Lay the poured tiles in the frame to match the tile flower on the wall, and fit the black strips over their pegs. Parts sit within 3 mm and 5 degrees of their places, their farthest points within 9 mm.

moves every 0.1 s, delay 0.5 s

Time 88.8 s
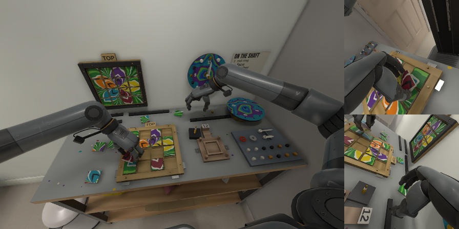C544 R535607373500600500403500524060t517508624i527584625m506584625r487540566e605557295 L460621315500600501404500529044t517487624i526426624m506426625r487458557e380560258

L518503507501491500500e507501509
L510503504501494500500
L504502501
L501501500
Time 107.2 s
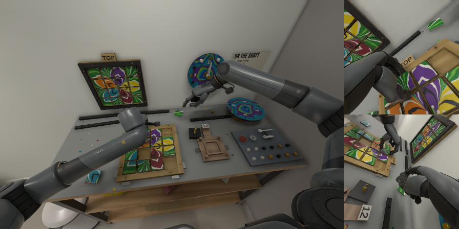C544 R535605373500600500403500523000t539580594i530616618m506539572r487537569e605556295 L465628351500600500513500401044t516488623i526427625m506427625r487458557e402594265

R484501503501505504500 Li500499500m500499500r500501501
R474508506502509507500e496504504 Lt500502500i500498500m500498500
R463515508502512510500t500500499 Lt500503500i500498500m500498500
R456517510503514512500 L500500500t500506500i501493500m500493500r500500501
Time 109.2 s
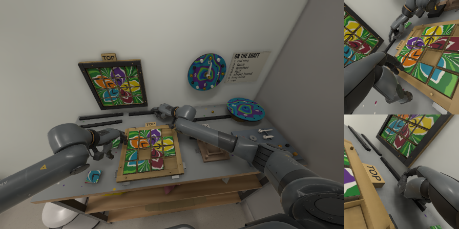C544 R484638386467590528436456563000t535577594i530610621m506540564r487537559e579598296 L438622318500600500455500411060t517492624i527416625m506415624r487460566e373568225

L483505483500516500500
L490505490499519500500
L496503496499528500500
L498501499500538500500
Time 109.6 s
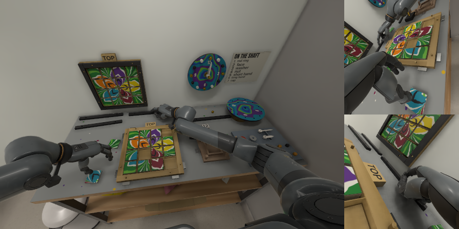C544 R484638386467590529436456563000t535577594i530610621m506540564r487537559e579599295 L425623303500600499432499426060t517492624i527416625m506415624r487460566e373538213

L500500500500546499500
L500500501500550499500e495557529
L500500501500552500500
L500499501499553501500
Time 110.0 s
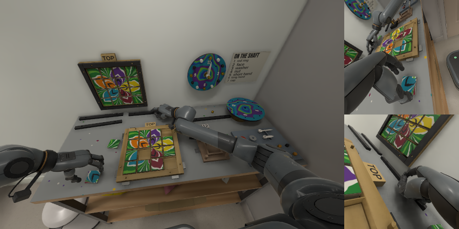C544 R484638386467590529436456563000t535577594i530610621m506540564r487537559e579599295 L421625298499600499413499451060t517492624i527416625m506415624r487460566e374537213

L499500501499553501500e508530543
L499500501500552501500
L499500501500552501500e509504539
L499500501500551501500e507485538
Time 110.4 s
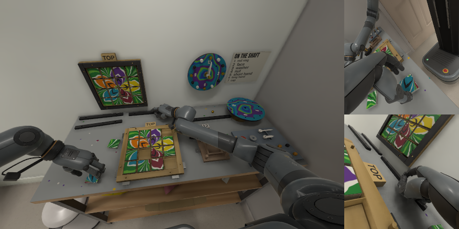C544 R484638386467590529436456563000t535577594i530610621m506540564r487537559e579598295 L421625297500600501401500511060t517492624i527416625m506415624r487460566e371554220

L499499501500546501500e506478532
L500499500500537500500e505480523
L500500500500521500500
L499500500
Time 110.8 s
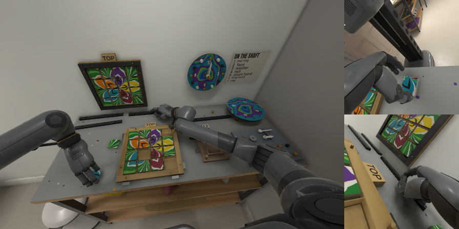C544 R484639386467590529436456563000t535577594i530610621m506540564r487537559e579599295 L421625297501600501446499584060t517492624i527416625m506415624r487460566e375568241

hold
hold
R498500502500500501500 L500507501e501497503
R496501504 L501515502499500500500e503496508
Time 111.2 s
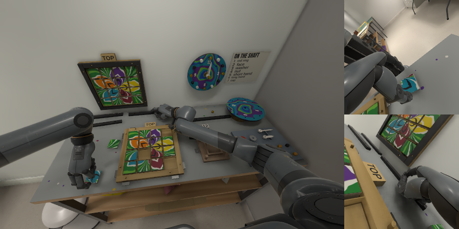C544 R484638386467590529436456563000t535577594i530610621m506540564r487537559e579599295 L421625298501600501497499600060t517492624i527416625m506415624r487460566e376560250

R492501507 L500516502e503500507
R490502509 L500514501
R491501508 L500510500
R494500505499500499500 L500507500500500501500
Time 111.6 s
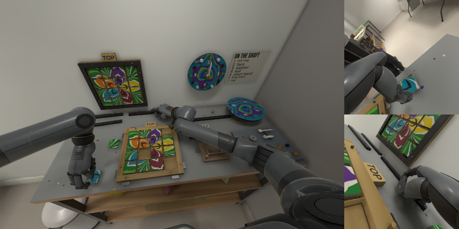C544 R484638386466590529436456563000t535577594i530610621m506540564r487537559e579599296 L421626298500600501498499600060t517492624i527416625m506415624r487460566e377560251

R498499502495500495500
R500497500492500491500
R501496500490500489500
R501496499489500489500
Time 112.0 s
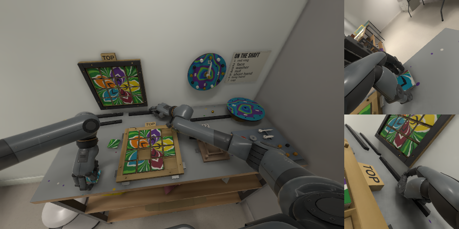C544 R480639389466590529436456563000t535577594i530610621m506540564r487537559e574598298 L421632298501600500498500600060t517492624i527416625m506415624r487460566e378560253

R501497499493500493500
hold
hold
hold
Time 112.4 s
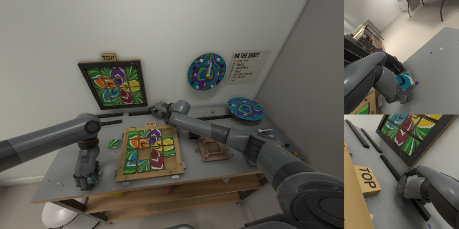C544 R480638390474594521433467566000t535577594i530610621m506540564r487537559e573593302 L421633299499600500498500600059t517491624i527416625m506415624r487460566e378561253

R499499499500500499500 Lt500495500i500504500m500505500
R500499498500499498500
R500500494 Li500504500
R501500490 Lt500495500i500505500m500505500
R502500487 Lt500495500m500505500
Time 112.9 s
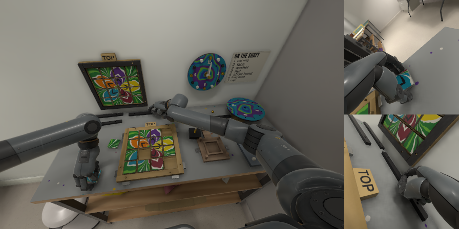C544 R480637389482597513431478569000t535577594i530610621m506540564r487537559e572587307 L421633299500600500498500600059t517491624i527416625m506415624r487460566e378561253

R502500485 Li500505500
R502500485 Lt500495500i499506500m500505500
R502500485 L500501499t500495500m500505500
R501500486 L500500499t500499500i499506500
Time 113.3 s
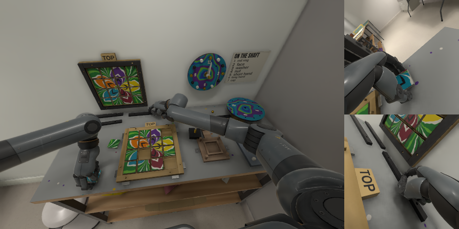C544 R480637387483598513430479568000t535577594i530610621m506540564r487537559e573587306 L421633299500600500498500600054t517490623i527419625m506419624r487460566e378561253

R501500489 L501498500t500497500i500502500m500501500
R501500493499500500500 L501494500t500493499i500503499m500501499r500500499
R501500495 L503488501500499500500t501488499i500504499m500503499r500500497
R501497497 L512482506500496500500t501487499m500504499
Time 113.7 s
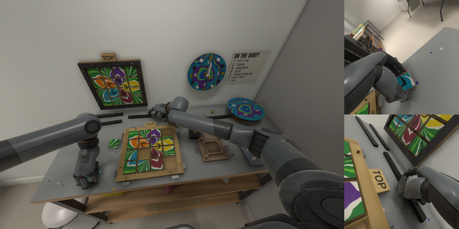C544 R481637381483598513430479568000t535577594i530610621m506540564r487537559e577589303 L421633299499600500498500600047t517488624i526424625m506425624r487460566e378561253

R500494499 L523478512500492500500i499507499m500506499r500500497
R500489500 L535480518500487500500r500500497
R502485499500500499500 L544487522500484499500
R509480492497500495500 L548492524500483499500r500500497e519505529
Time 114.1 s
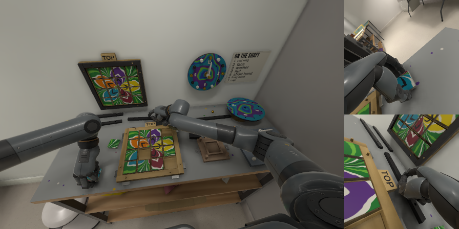C544 R482637377483598512430479568000t535577594i530610621m506540564r487537559e579590302 L421631298500600500498500600046t517488624i526426625m506426625r487460566e378560253

R516478485494500491500 L548495524500483500500e521504529
R520483481492500489500 L549498524501483500500t501488499r500499497
R520492481491500489500 L548501523501483499500
R513493488494500492500 L543502522501485499500
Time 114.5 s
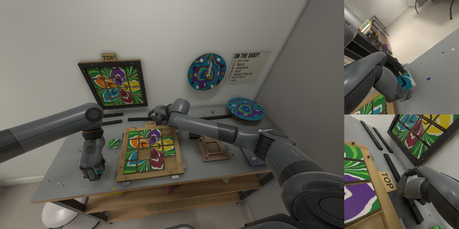C544 R482634376483598512430480568000t535577594i530610621m506540564r487537559e580588302 L433622304500600500482500598044t517486624i526426625m506426625r487459562e383561262

R504493495e502490503 L536504518501486500500r500499498
R501495499 L525505513501484500500
L514505507501481499500
L506504503501472499500e485501486
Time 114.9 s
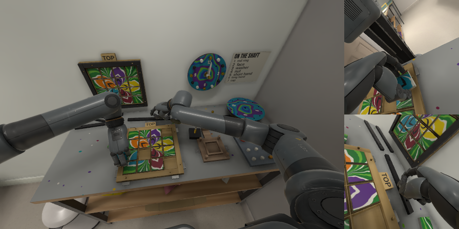C544 R489626369496600503429495570000t535577594i530610621m506540564r487537559e585581304 L454621315500600500458500591044t517487624i526426625m506426625r487459559e392564274

L501502500501463500500e476498477
L499501499501456500500
L499501499501452500500
L499500499501456500500e476490470
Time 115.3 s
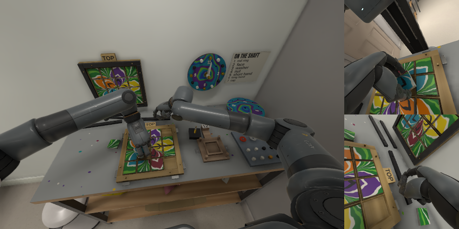C544 R491624367501600500429501570000t535577594i530610621m506540564r487537559e586578304 L468622321500600500440500580044t517487624i526426625m506426625r487458557e398566278

L500500499501463500500
R500500500 L500500499500479500500
L500500499500493499500
hold
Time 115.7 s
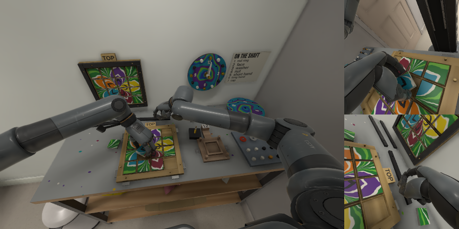C544 R492624367501600499429501570000t535577594i530610621m506540564r487537559e586578305 L469623322500600501408500539044t517487624i526426625m506426625r486458556e389566270

hold
L500507499500502500500
L501513499500504500500
L501512499
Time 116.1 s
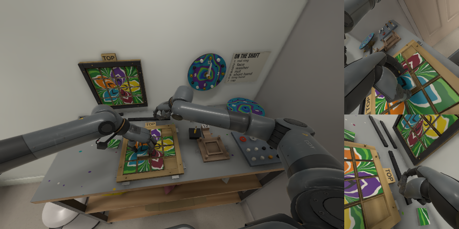C544 R491624367501600499429501570000t535577594i530610621m506540564r487537559e586578305 L469623322500600501401500488044t517487624i526426625m506426625r486458556e382563260

L501506500
L500502500
hold
hold
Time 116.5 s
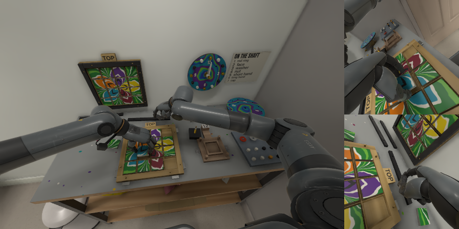C544 R491624367501600500429501570000t535577594i530610621m506540564r487537559e586578305 L469625322500600501401500489044t517487624i526426625m506426625r486458556e382565260

R500500500 Lt501491499i500505499m500504499
Lt500497500i500502500m500501500
Lt500501500i500499500m500499500
Lt500501500i500498500m500499500
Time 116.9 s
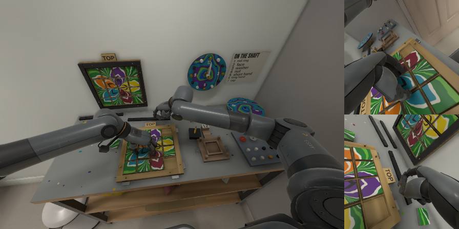C544 R491624367501600500429501570000t535577594i530610621m506540564r487537559e586578305 L470628322500600501400500491044t517487624i526426625m506426625r486458556e382565261

Lt500502500i500497500m500498500
L500500500t500502500i500497500m500497500
L498494501500498500500t500506500i501491500m500493500r500501502
L496488502500496500500t500507500i501488500m500492500r500501505
L490487504500490500500t500503500i501491500r500502506
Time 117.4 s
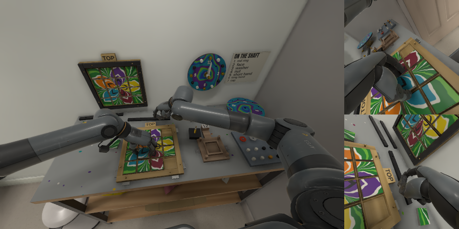C544 R491624367501600499429501570000t535577594i530610621m506540564r487537559e586578305 L470628322500600501400500491046t516488624i526425625m506425625r486458556e382565261

L485490505500485500500t500499500i500497500r500502506
L481493506500482500500i500501500r500501505
L480496507500481500500r500500504
L480498507501481500500t500499500
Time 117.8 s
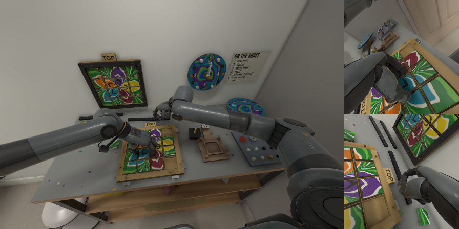C544 R491624367501600499429501570000t535577594i530610621m506540564r487537559e586578305 L469627322500600501401500490051t516490624i526422625m506422625r487458557e382565260

L480498507501481500500e493490485
L480498507500481500500
L481499507500481500500
L481500507500481500500t500499500
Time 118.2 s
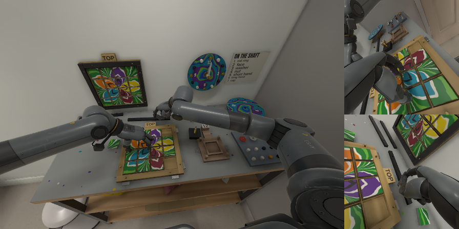C544 R491624367501600499429501570000t535577594i530610621m506540564r487537559e586578305 L462622325500600501406500467060t516492624i527415625m506416625r487460565e378560253

L480500507500480500500
L480500507501480500500
L481500507501481500500
L480501507500481500500
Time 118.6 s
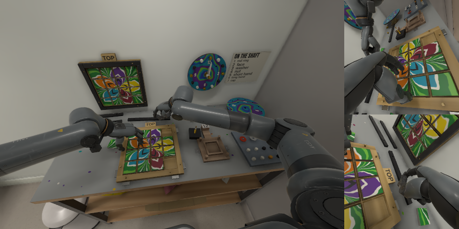C544 R491624367501600499429501570000t535577594i530610621m506540564r487537559e586578305 L453621328500600501419501441060t516492624i527415625m506416625r487460566e375557247

L480501507500481500500
L481502507500481500500
L481503507500481500500
L481503507500481501500
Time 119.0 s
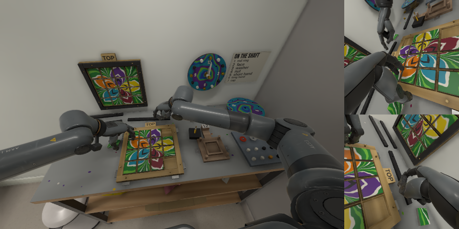C544 R491624367501600499429501570000t535577594i530610621m506540564r487537559e586578305 L445621331500600501440501420059t517491624i527415625m506416625r487460566e374557242

L482504506500482501500
L486505505501487500500
L492507503501492500500
L497504501
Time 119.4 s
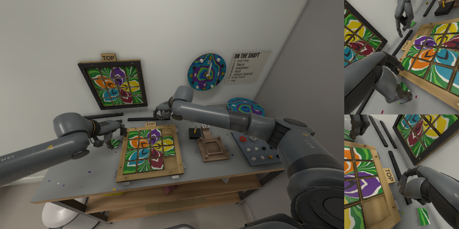C544 R491624367501600499429501570000t535577594i530610621m506540564r487537559e586578305 L436622334500600501465501406059t517491624i527415625m506416625r487460566e373559239

L499502500
hold
L500500500
L500501500
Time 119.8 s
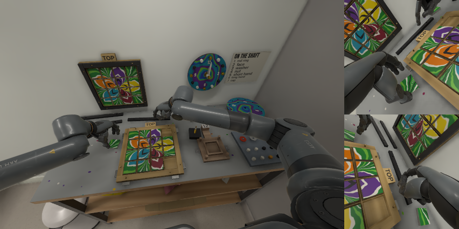C544 R491624367501600499429501570000t535577594i530610621m506540564r487537559e586578305 L429624337500600502488502401059t517491624i527415625m506416625r487460566e373562239

L501507499500499500500
L501514499
L501516499
L501514499
L501510499
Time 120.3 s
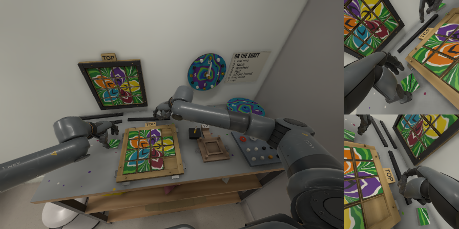C544 R491624367501600499429501570000t535577594i530610621m506540564r487537559e586578305 L429625337500600502490502401059t517491624i527415625m506416625r487460566e373562239

L500507500
L500503500
Lm500499500
hold
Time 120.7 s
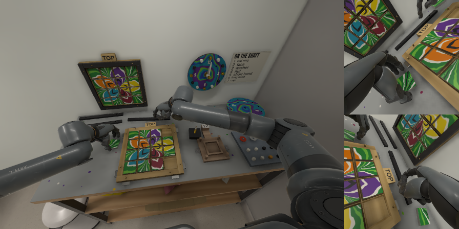C544 R491624367501600499429501570000t535577594i530610621m506540564r487537559e586578305 L429631336500600502490502400059t517491624i527415625m506416625r487460566e374566239

hold
Rt500498503m500500501
Rt498485515i500499501m500499512r500501501 Lt501499500
Rt493455530i500498502m500510540r500501503
Rt487429528i500496503m500542556r500502505
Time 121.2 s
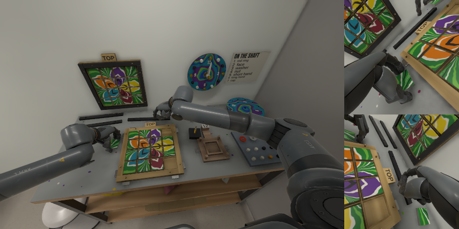C544 R491624367501600500429501570000t535577594i530610621m506540564r487537559e586578305 L429632337500600502490502400059t516491624i527415625m506416625r487460566e374567239

Rt486431515m500565546r500502506
Rt487447499m500558522
Rr500501503
Rm500512499 Lm500499500
hold
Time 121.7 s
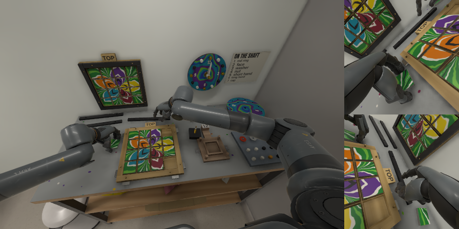C544 R491624367501600500429501570022t530540623i529609622m506548603r487538562e586578305 L429632337500600502490502400059t517491624i527415625m506416625r487460566e374567239

hold
hold
hold
hold
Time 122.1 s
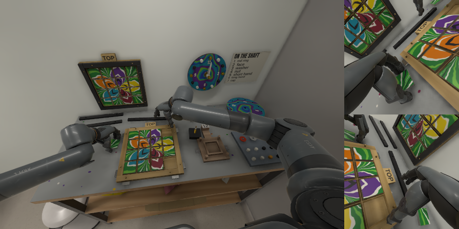C544 R491624367501600500429501570096t518489622i529606623m506605625r487540566e586578305 L429632337500600502490502400059t517491624i527415625m506415625r487460566e374567239

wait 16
Lt501499501
hold
hold
hold
Lt502499500m500501500
hold
Lt501499499
Lt501499499
hold
hold
hold
Lm500499500
hold
hold
hold
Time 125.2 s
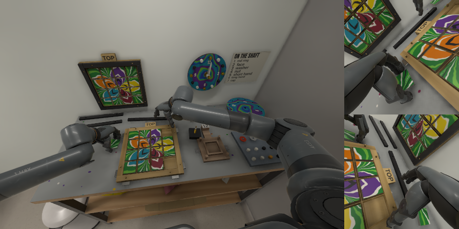C544 R491624367501600500429501570096t517487622i529606623m506607625r487540567e586578305 L429632337500600502490502400059t517491624i527415625m506415625r487460566e374567239

hold
Lt500500501
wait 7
Lt500501499
hold
hold
hold
hold
Lm500501500
hold
hold
Lt499500501
hold
hold
hold
hold
hold
Lt500501500
hold
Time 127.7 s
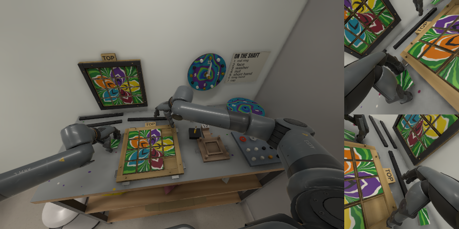C544 R491624367501600500429501570096t517487622i529606623m506607625r487540567e586578305 L429632337500600502490502400059t517491624i527415625m506416625r487460566e374567239

hold
hold
Lt500501499
hold
hold
Lm500499500
hold
hold
hold
Lt500501501
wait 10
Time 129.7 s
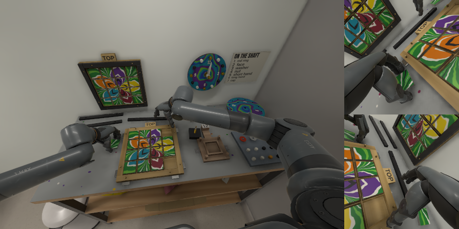C544 R491624367501600499429501570096t517487622i529606623m506607625r487540567e586578305 L429632337500600501490501400059t517491624i527415625m506415624r487460566e374567239

Lt500501499
hold
hold
Lt500501500
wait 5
R501497500t500511502i499492501m500496500 Lt500495500i500504500m500504500
R504494500500501500500t500517502i499486501m500490500 Lt500494500m500505500
R512494502500504500500t500517502i499485501m500488500 Li500505500
R522498505500507500500t500513500i499488500m500488500 Lt500495500i500505500m500505500
R534500508500510500500t500512500i499488500m500488500 Lt500495500i500505500m500505500
R542500509500512500500t500514500i499488500m500488500 Lt500495500i500505500m500505500
R548500510500514500500t500515500i499488500m500488500 Li500505500m500505500
